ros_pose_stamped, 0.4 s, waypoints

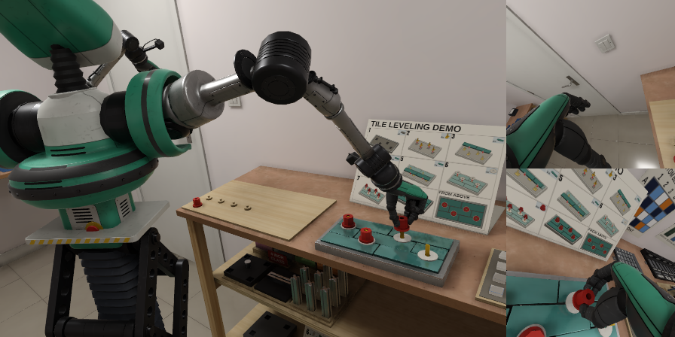R 145 -733 940, 2 0 -100, 52 -85 1, 19, tips 16 29 124, 24 65 126, 6 61 125, -10 43 56, -22 42 51. L 548 60 1295, 0 0 -100, -100 0 0, 96, tips 15 12 123, 21 -106 124, 4 -106 125, -13 -107 122, -28 -104 102. Base. Camera -705 -555 1412, 92 21 -33, 18 -97 -13
right_pose: {position: {x: 0.1452, y: -0.7331, z: 0.9401}, orientation: {x: 0.962, y: 0.272, z: 0.011, w: 0.001}}
right_gripper: {position: 0.0193}
right_thumb: {thumb_x: 0.0159, thumb_y: 0.0286, thumb_z: 0.1243}
right_index: {index_x: 0.0239, index_y: 0.0647, index_z: 0.1255}
right_middle: {middle_x: 0.0064, middle_y: 0.0613, middle_z: 0.1251}
right_ring: {ring_x: -0.0104, ring_y: 0.0426, ring_z: 0.0560}
right_little: {little_x: -0.0220, little_y: 0.0420, little_z: 0.0511}
left_pose: {position: {x: 0.5481, y: 0.0604, z: 1.2945}, orientation: {x: 0.707, y: -0.707, z: 0.000, w: 0.001}}
left_gripper: {position: 0.0960}
left_thumb: {thumb_x: 0.0151, thumb_y: 0.0120, thumb_z: 0.1231}
left_index: {index_x: 0.0211, index_y: -0.1057, index_z: 0.1242}
left_middle: {middle_x: 0.0040, middle_y: -0.1062, middle_z: 0.1253}
left_ring: {ring_x: -0.0125, ring_y: -0.1069, ring_z: 0.1215}
left_little: {little_x: -0.0281, little_y: -0.1044, little_z: 0.1022}
base: {forward: 0.0000, left: 0.0000, turn_left: 0.000}

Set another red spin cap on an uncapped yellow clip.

right_pose: {position: {x: 0.1448, y: -0.7334, z: 0.9264}, orientation: {x: 0.962, y: 0.272, z: 0.010, w: 0.000}}
right_gripper: {position: 0.0040}
right_thumb: {thumb_x: 0.0181, thumb_y: 0.0429, thumb_z: 0.1203}
right_index: {index_x: 0.0226, index_y: 0.0544, index_z: 0.1227}
right_middle: {middle_x: 0.0060, middle_y: 0.0559, middle_z: 0.1232}
right_ring: {ring_x: -0.0106, ring_y: 0.0429, ring_z: 0.0558}
right_little: {little_x: -0.0216, little_y: 0.0421, little_z: 0.0512}
left_pose: {position: {x: 0.5475, y: 0.0607, z: 1.2951}, orientation: {x: 0.707, y: -0.707, z: 0.000, w: 0.000}}
base: {forward: 0.0002, left: 0.0001, turn_left: 0.001}
